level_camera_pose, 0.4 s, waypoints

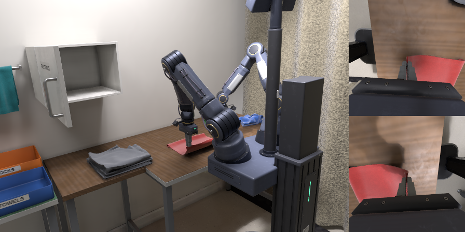R 261 576 1526, 0 100 0, 57 0 -82, 3. L 48 576 1380, 0 100 0, -57 -1 82, 3. Base. Camera 665, -2 28 96, 100 6 0
R565644631500600500557500418003 L512644595500600500443499582003 B500500500

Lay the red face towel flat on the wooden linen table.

R571652623500600500557500418000 L517652587499600500443499582000
